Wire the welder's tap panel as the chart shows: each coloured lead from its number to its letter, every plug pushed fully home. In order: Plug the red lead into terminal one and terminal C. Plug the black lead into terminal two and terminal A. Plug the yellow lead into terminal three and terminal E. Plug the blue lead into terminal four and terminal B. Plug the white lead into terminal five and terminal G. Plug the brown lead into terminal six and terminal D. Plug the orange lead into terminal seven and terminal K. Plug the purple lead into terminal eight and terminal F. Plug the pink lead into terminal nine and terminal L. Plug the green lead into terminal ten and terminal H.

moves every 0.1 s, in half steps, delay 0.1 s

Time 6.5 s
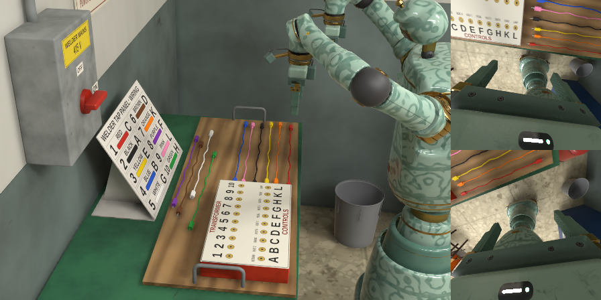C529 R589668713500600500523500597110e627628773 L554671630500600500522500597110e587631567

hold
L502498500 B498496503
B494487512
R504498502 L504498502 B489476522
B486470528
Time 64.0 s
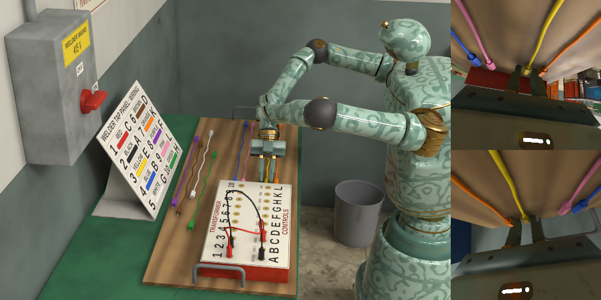C529 R547743748508571570401500511014e586675758 L536743643493577436599500489021e569672618

hold
R502496498496500500500 L502494500504500500500
R502488496492500501500 L502490502508500501500
R501478492484500502500 L503480508516500500500
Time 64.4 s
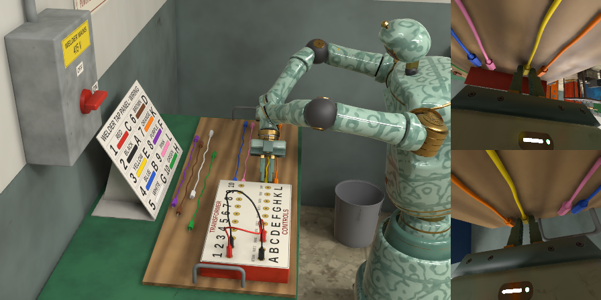C529 R547743748508571570401500511014e586675759 L536743643493577437599500489014e569672618

R498468486475500503500 L504468517526498499500
R496462481469502505500 L505460523532496500500
R492458479467506508500 L509460527534492502500
R491462477465508510500 L514462532534488506500
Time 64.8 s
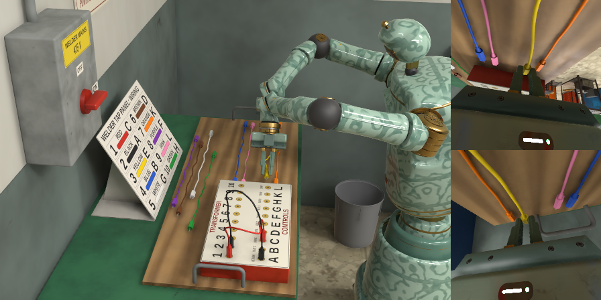C529 R546737745506582557401499511014e589671765 L536737646494587451600502490014e571669611

R487464476467508510500 L516464536533484510500
R484466478468510512500 L516466538533482510500
R485466476468510512500 L516468536535482510500
R487466476466510512500 L516466538535482512500
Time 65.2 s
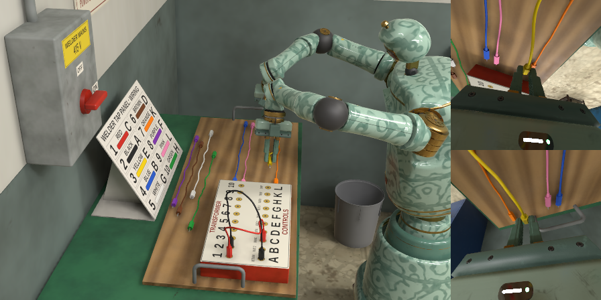C529 R543729740502594535402495518014e592669772 L539729654492596473600509502014e573665603

R487466476466510512500 L516466538533482512500
R485468476468510512500 L516466538533484510500
R485470474468510512500 L518468538533484510500
R485474472468510512500 L518474540533482512500
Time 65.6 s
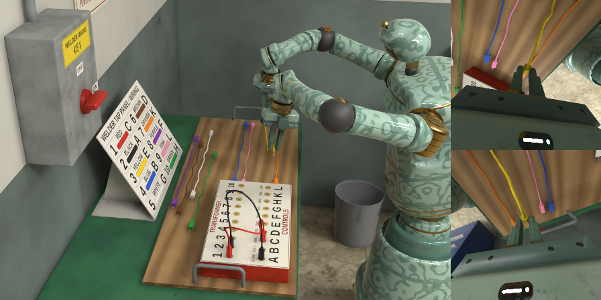C529 R540722735495599511404492527014e595670778 L543722662486599496597515518014e576664596

R485482472466510512500 L517480544533482512500
R483490472467508510500 L519488544535484510500
R481494472468508512500 L519494546535484510500
R481494470468510512500 L519494546533484512500
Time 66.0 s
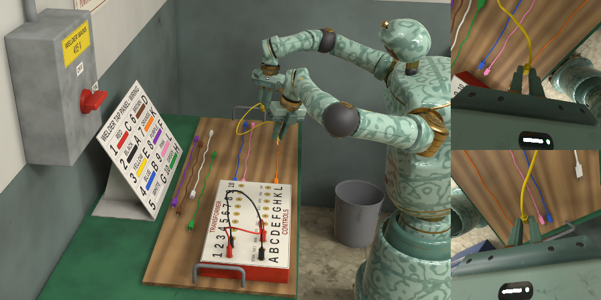C529 R536718729486598488407492536014e597673783 L546718671477596518592516535014e578665591

R481494470466510512500 L521494547533482512500
R481496470466510512500 L521494547535482512500
R481496470466510512500 L519496546533484510500
R481494470466510512500 L521496549533484510500
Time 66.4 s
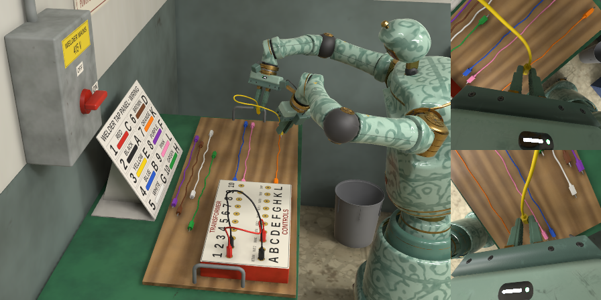C529 R532718722476591467411493545014e599680787 L550717681465586536585513551014e578668589

R481494470468510512500 L521496549533484512500
R481496470468510512500 L519496546533484512500
R483496472470508513500 L517494542531484512500
R486496478475506509500 L516494536525486509500
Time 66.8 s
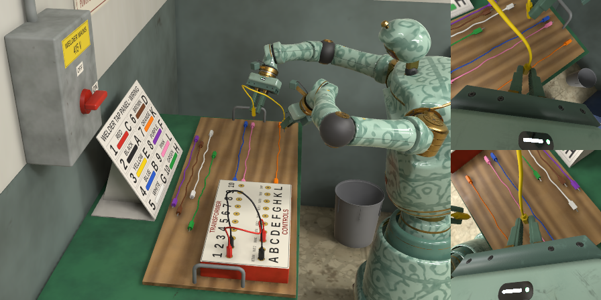C529 R527717716466579449415497552014e600687790 L554717692453572550577506563014e575672591

R492496485481506506500 L511496525519492506500
R495498489489504505500 L507498513512496503500
hold
L502498500
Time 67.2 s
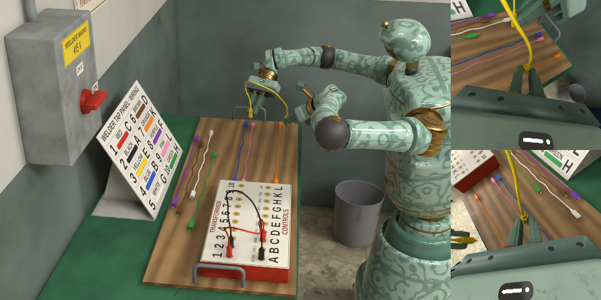C529 R525716712459569440417500556014e601692791 L556716697446562557572500569014e573676595

hold
R502498500
R502498500
hold
R502498500
hold
R502498500
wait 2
B500502501
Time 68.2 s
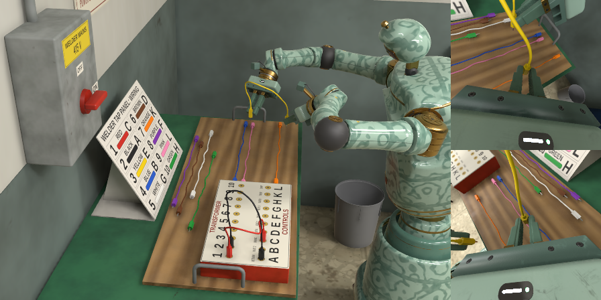C529 R525716712459568440417500556014e602692791 L556716697446562557572500569014e573676595

B502510506
B504522513
B505533520
B506543526
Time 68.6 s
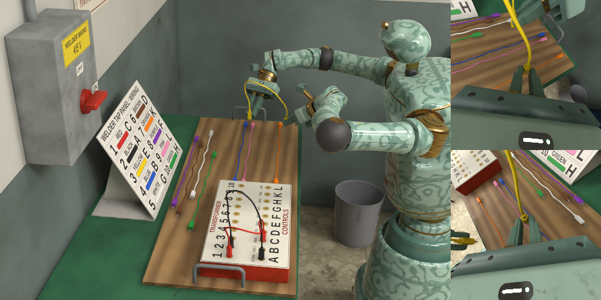C529 R523716705460568439416500555014e598692785 L555716691445562555571500571014e573676588

B508551531
B509557535
B509563538
B509566540
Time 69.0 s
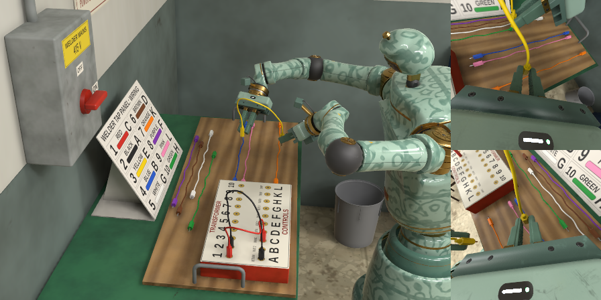C529 R515716670466568435412500547014e583692757 L548716659440562550564500577014e576676558

B509566540
B509563538
B509559535
B508554532
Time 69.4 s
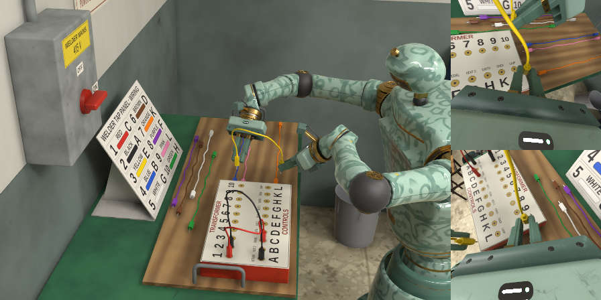C529 R511716622474569432407500536014e568692717 L545716615435562543555499584014e584676519

B507546528
B506536522
B504524515
B502513507
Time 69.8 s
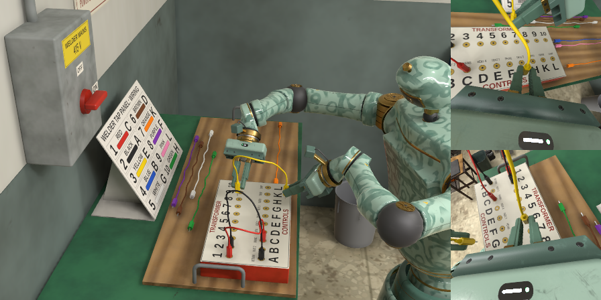C529 R511716588479569430404500528013e559692688 L545716584431562538548499588014e592676492

hold
hold
hold
hold
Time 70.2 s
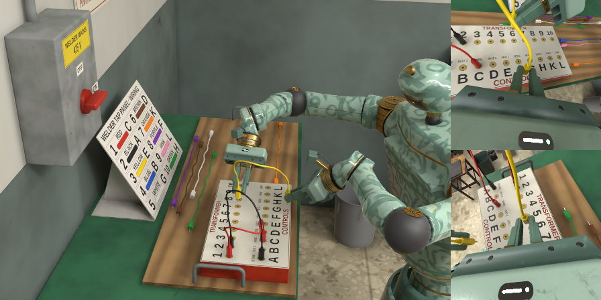C529 R511716584480568430404500527013e559692683 L545716580431562537547500588014e594676488

hold
hold
hold
R498502484 L490502497
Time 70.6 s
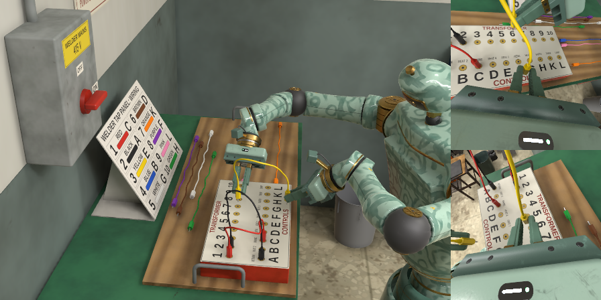C529 R511716584480568430404500527013e559692683 L545716580431562537547500588014e594676488

R494506463 L477506491
R487512434502500502500 L458512483498500500500
R482516413 L444518479
R484518414502500502500 L446520480
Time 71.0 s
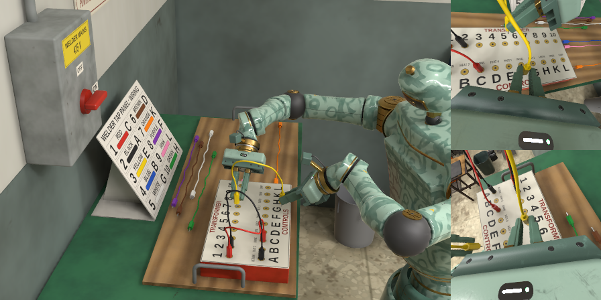C529 R509718576480569430404500527013e556693676 L540717578431562536547500588014e594678487

R486520428 L456520483498500500500
R491514453500502502500 L471514489
R495510473 L485510494
R499508488 L494508497
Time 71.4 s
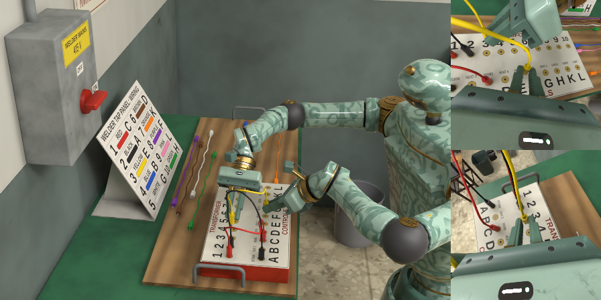C529 R506722561480569431404499527013e553694661 L530721575431563536547501588014e593682487

R500508496 L498508500
R500506500 L500506500
R502504502 L502504502
hold
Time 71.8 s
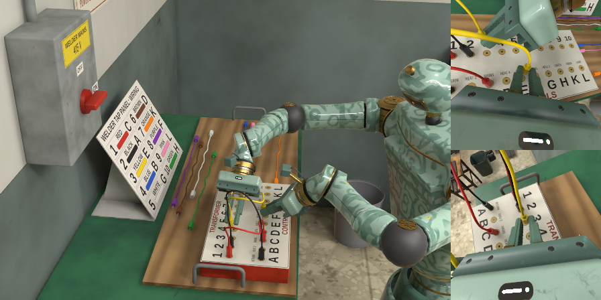C529 R506724559479569431404498527013e553695659 L529723574431563536547501588014e593683487

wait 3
R500498500
R500498498 L502498498
hold
R502498498
